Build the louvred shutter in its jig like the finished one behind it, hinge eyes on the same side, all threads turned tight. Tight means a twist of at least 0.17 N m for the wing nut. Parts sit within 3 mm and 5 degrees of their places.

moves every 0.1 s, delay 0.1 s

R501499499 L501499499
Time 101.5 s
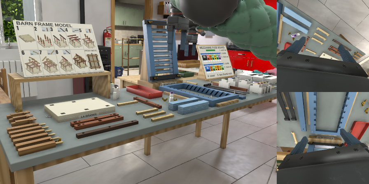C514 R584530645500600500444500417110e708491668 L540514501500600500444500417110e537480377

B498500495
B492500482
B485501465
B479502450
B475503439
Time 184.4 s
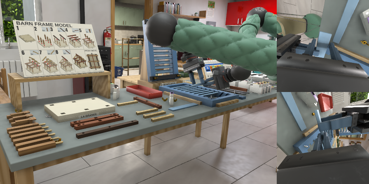C514 R588560561445542572474409533007e674468611 L580561556526591467445542572046e522493458

R517503510493500495500 L483487493501500501500
R525505516489500492500 L471490488505500504500
R530507520487500490500e545507531 L462497484509501507500e496505463
R532507520486500490500e548507529 L462506482512501509500e496508458
R532506520486501490500e550509528 L464513482514501511500e496513456
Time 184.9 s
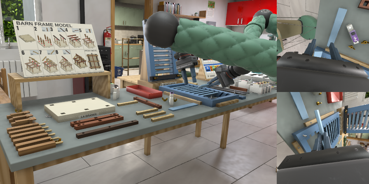C514 R600564570452563562462422549007e694470624 L564560549518596477442529576046e521495441

R531507520486501490500e550512526 L465518483515501512500e496517456
R530510522486500490500e549513524 L466523484515500512500e499520456
R522514521489500492500 L475532488512500509500e499521470
R514518520492500494500 L484542492508500506500e498521482
R504519517495500496500 L492540496e498516497
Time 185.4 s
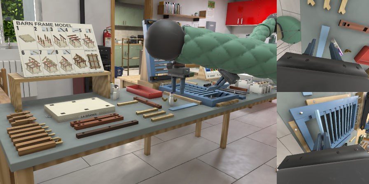C514 R612571581464581547451441564007e715476635 L549575542501600499440501580046e521504421

R498516512 L498530498
R498509505 L501513500
hold
hold
hold
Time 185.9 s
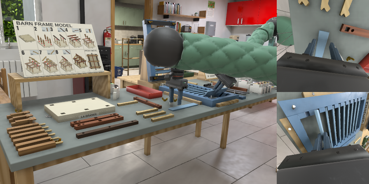C514 R611575584465582545450443565007e716479636 L548583542500600500440500580046e520507420

hold
hold
R499502502 L502502500
R498505504 L502505500
R497508505 L503508501
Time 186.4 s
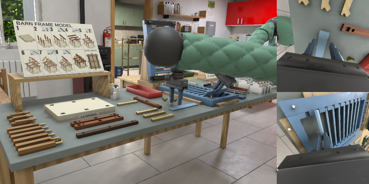C514 R611576585465582545450443565007e716479636 L549584542500600500440500580046e520507421

R497509505 L503510501
R496511506 L503511501501499500500
R495513508 L503510501
R495514509 L503508500
R496513508e494511502 L502505500
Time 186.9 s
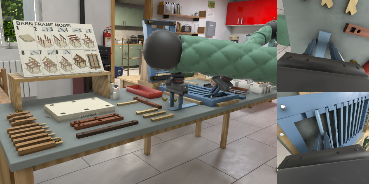C514 R608583589465582545450443565007e714485638 L550590542500600501439500579046e520509422

R498508505 L502502500
hold
hold
R501499499500501500510 L501498500500500500460
R501499500500501500509 L501498500500500500460
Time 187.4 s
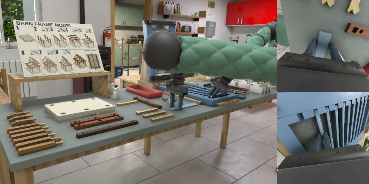C514 R607586590465582546450443565007e713486638 L550591542500600501439500579046e520510422

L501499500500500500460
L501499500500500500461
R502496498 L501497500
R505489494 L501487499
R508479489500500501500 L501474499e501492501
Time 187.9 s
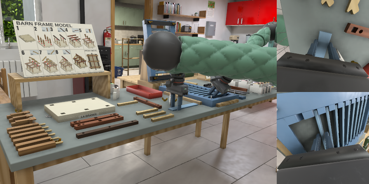C514 R607584589466582546450443565016e713485638 L550590543500600500439500579035e520509422

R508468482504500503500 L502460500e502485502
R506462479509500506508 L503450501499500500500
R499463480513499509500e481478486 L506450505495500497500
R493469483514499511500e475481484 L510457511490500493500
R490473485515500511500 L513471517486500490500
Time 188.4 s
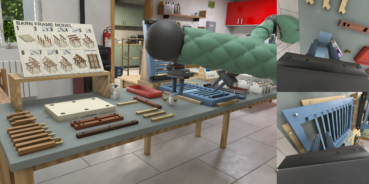C514 R608567579456569558458427554024e708474632 L552567545505600494439508579035e521500426

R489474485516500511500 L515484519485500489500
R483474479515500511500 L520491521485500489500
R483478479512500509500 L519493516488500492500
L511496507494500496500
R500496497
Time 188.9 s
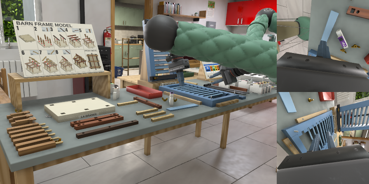C514 R601557571446547570471412537024e693468622 L558563553521594473443534575000e521497444

hold
L500499498502501501540
L493502493505502504540
L487504486509503506540
L484505482512504508540
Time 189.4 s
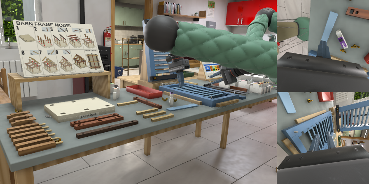C514 R601557571446547570471412537024e692467622 L556564550516596479443527578018e520498439

L482507480514504509528
L483511481514504509500e500513460
L485519484512503508500e501514467
L490531490507502506500e499516480
L496538495503501503500e498517494
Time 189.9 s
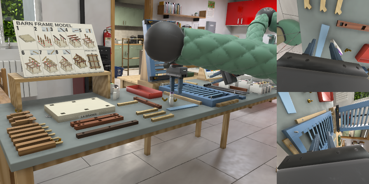C514 R601557571446547570471412537024e692468622 L547573542501600499446501584046e521505420

L500532498501501501500e498512502
L501520499
L501508499
hold
hold
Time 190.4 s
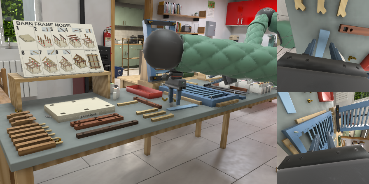C514 R601557571446547570471412537024e692468622 L547584541500600500447500585046e520508419

hold
L502506501
L502514501
L502518501
L502516500501500500500
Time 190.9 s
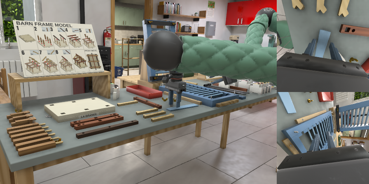C514 R601557571446547570471412537024e692468622 L547588541500600500447500585046e520509420

L502510500
hold
hold
L502498499500500500460
L501498499500500500460
L501498500500500500460
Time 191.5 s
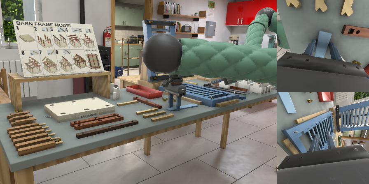C514 R601557571446547570471412537024e692468622 L547592541500600501447500585046e520511420

L501498500500500501463
L502496500
R499498498 L501487500500500500500
R496498495501500501500 L501474500e501491501
R493497493 L501459500e502486501
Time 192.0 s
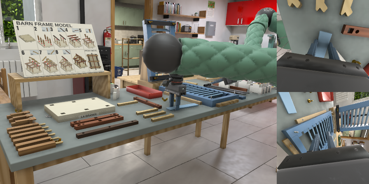C514 R600557571446547570471412537024e691468621 L547588541500600500447500585035e520510420

R490497490501500501500 L504448501499500500500e502483504
R487496488501500501500 L513449509495499497500e500481520
R485496487502500501500 L523457518491498494500e499479539
R483497488502500502500 L533471527488497492500e500480558
R483498490 L539484532485496491500e501485567
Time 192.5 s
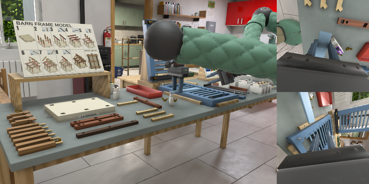C514 R593556565446544571473410535024e682468616 L553565547506600492446510583035e520499433

R485499495501500501500 L542491533484496490500e504489571
R488500499501500501500 L542492533485496489500e506494567
R492501502 L534493526488496491500e507499555
R496501503 L524495518491497494500e506502540
L514497509
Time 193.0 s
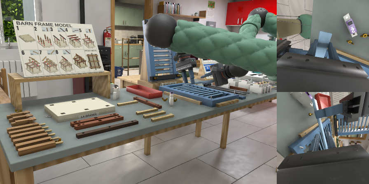C514 R586557564445542572474409534024e677469613 L572562563524592469444539573035e523494461

L506498503499500499500
R501498499
hold
hold
hold
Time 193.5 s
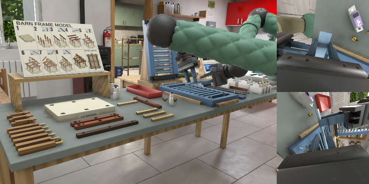C514 R586557564445542572474409534024e677469613 L574561564526591467445542572035e523494463

R498502504
R494504508
R493505510
R494505509
R497503506
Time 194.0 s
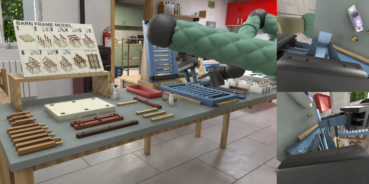C514 R583559567445542572474409534024e677471615 L574562565526591467445542572035e523494463

R499500502
hold
R501498499500500500476
hold
hold
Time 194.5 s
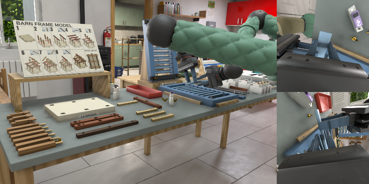C514 R582560568445542572474409534023e677472615 L574561564526591467445542572035e523494463

hold
L501498500500500500511
hold
hold
hold
R503499500 L500497499
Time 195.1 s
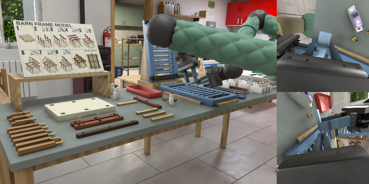C514 R582560568445542572474409534007e677472615 L574561565526591467445542572046e523494463

R509500500498500499500 L493492496
R517501501495500497500 L484486495501500500500
R527503502492500494500 L478477498505499498500
R535505503490500492500e530504520 L477471503510498497481e497500480
R538506503488500491500e535504521 L481469509514497495500e497501479
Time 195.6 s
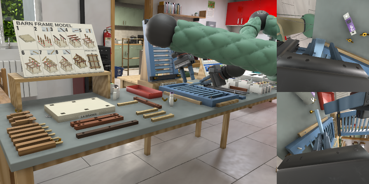C514 R588561569447550569470413539007e683472619 L568556563527591469445541573046e522494458

R539505503488500491500e537506522 L487471514517497494500e497504482
R539506503488500491500e539508522 L488471517518496494500
R538506503488500491500e538509520 L489471518518496494500
R538507504487500491500e540510519 L489471517518496494500
R536508505488500492500 L489471517518497494500
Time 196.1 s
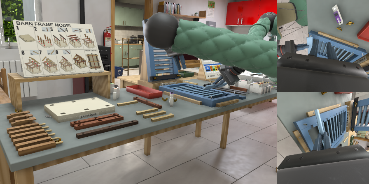C514 R610565571458573554456431557007e707474632 L558540571538593502443521580027e521495444

R525514508491500494500 L489471516518497494500
R512518510495500495500 L490472516517497494500
R502518510 L490474514516497494500
R497513508499500499500 L492478512513497495500
R498507504 L495485507508498497500
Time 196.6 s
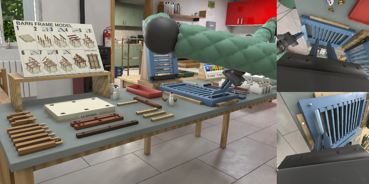C514 R617574576465582546450443565007e715481637 L552526579546583532440503580027e520500436

Le500500504
hold
hold
hold
hold
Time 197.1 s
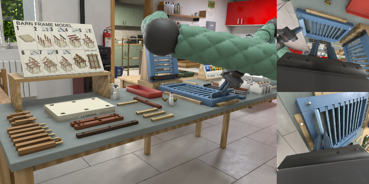C514 R617575577465582545450443565007e715481637 L551524581547581536439500579027e520499436

R500498499
L502499499
R501498499
hold
hold
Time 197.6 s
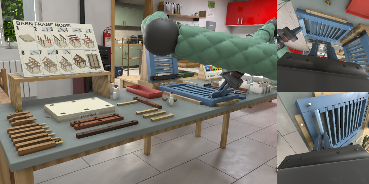C514 R617574577465582545450443565007e715481637 L551524580547581536439500579027e520500436

R500502502
R499506504500501501500e496506500
R498508505
R498508505
R496511506
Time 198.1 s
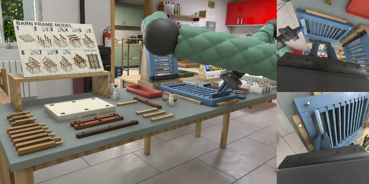C514 R615578579465582545451443565007e714483637 L551524580547581536439500579027e520500436

R495514508
R495514509
R496512508500500500510
R498507504500500500507
hold
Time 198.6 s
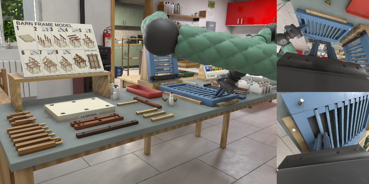C514 R612585583465582546450443565015e713488639 L551524580547581536439500579027e520500436

hold
R502498498
R505490495
R508480490e502488497
R511465486e505478494
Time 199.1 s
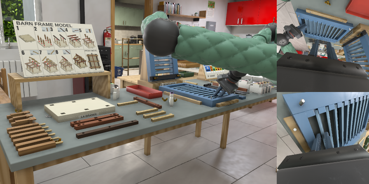C514 R614581581465582545451443565014e714486638 L551524580547581536439500579027e520500436

R512457488500501500500e510475494
R511462504497508501500e519484499
R510475524493516501536
R511488539489523501500
R513497545488527502500
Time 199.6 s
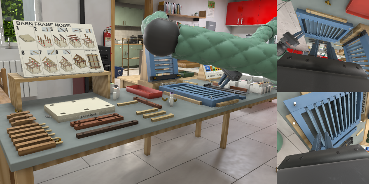C514 R619566587474586544466449579024e726479639 L551524580547581536439500579027e520500436

R513500546488528502500e529517510
R513499545488529502500e527515508
R513499545488529502500e527517508
R513500545488528502500e524519507
R513500546487529502500e523518506
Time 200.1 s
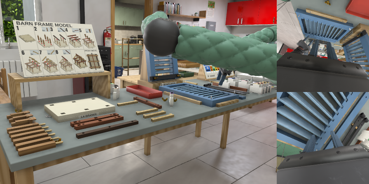C514 R625567611491594532514469594050e742487643 L551524580547581536439500579027e520500436

R512500546487529502500e520517505
R511500544488528502500
R511499545488529502500
R511499544488529502500
R511502542488527502500
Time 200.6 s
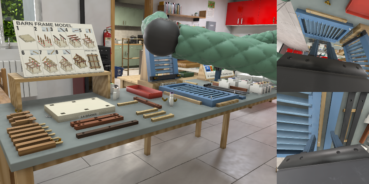C514 R629567633500599514557489581050e752493645 L551524580547581536439500579027e520500436

R509515535491522502500e506519504
R507527526493517502500e500520504
R504530513497509501500
R502525505
R501513499500500500500
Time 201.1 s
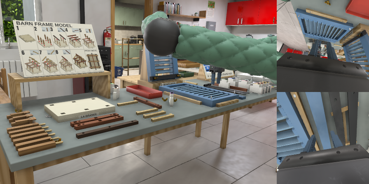C514 R632578647500600500580500560050e758501647 L551524580547581536439500579027e520500435

R501503499
hold
hold
R501507499
R500516499
R500520499
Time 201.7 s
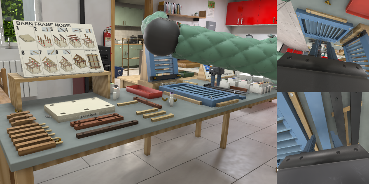C514 R632582647500600500580500560050e757505647 L551524580547581536439500579027e520500435

R501518500
R502511500501499500500
hold
hold
R501498500500500500460
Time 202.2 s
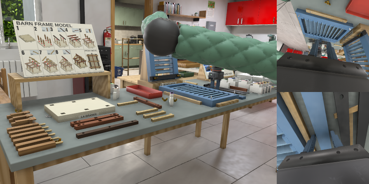C514 R632589647500600501579500561050e756507648 L551524580547581536439500579027e520500435

R501499500500500500460
R501499500500500500460
R501499499500500501460
R501498499500500501490
R501490500500500500490
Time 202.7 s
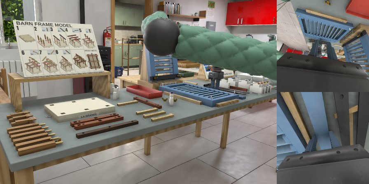C514 R632589647500600501579500561041e756507648 L551524580547581536439500579027e520500435

R501480500500500500490e495492499
R500467499
R498459497
R487464489
R475475481
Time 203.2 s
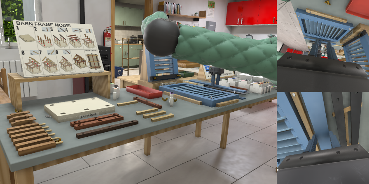C514 R630575646499600501579500561041e755500647 L551524580547581536439500579027e520500435

R468490476e460495500
R468498476e461499500
R478506482e469504500
R490510491e482509501
R498508497e489508501
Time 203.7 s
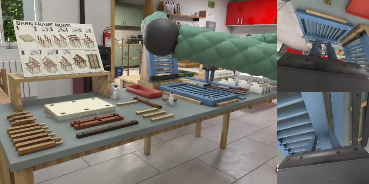C514 R617573636500600501579499561041e742498646 L551524580547581536439500579027e520500436

hold
hold
hold
R501502499
R501505499
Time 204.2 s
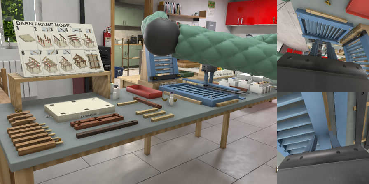C514 R616575635500600501579500561041e741499646 L551524580547581536439500579027e520500435

R502507499
R501509499
R501511500
R501509500
R501505500
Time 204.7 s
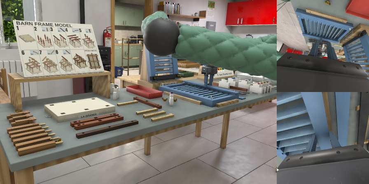C514 R616579635500600501579500561041e740501647 L551524580547581536439500579027e520500436

hold
hold
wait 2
R502499499500500500510
R502499499500500500509
hold
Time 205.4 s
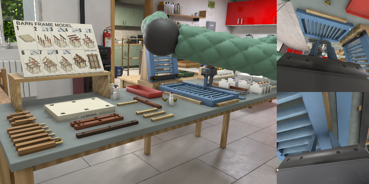C514 R616581635500600500579500561046e740502647 L551524580547581536439500579027e520500435

hold
R501497500
R501488500
R502477501
R509467505
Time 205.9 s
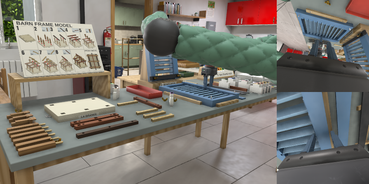C514 R616578635500600500579500561050e741500647 L551524580547581536439500579027e520500435

R518464511
R530476520e525494499
R537495527499501500500e530502500
R533518524
R521534514
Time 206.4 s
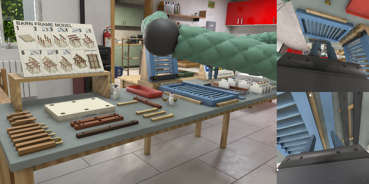C514 R628569644500600500580500561050e756498646 L551524580547581536439500579027e520500436

R509534506
R503525502
R501512499
hold
hold
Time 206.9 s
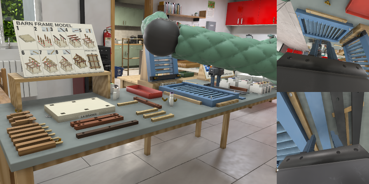C514 R632582647500600500580500561050e757504647 L551524580547581536439500579027e520500435

hold
R501508500
R501517500
R501521500
R501518500
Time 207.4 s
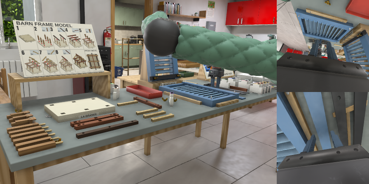C514 R632587647500600500580500561050e756507648 L551524580547581536439500579027e520500436

R501511499
hold
hold
R502498500501500501460
R501499500500500501460
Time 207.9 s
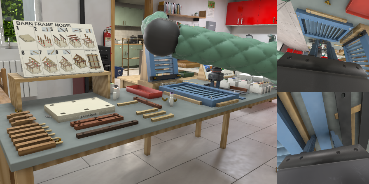C514 R632591647500600500580500561050e756508648 L551524580547581536439500579027e520500435

R501499500500500500460
R501499500500500500490e492499500
R501497500500500500490e493498500
R501487500500500500490
R501474499
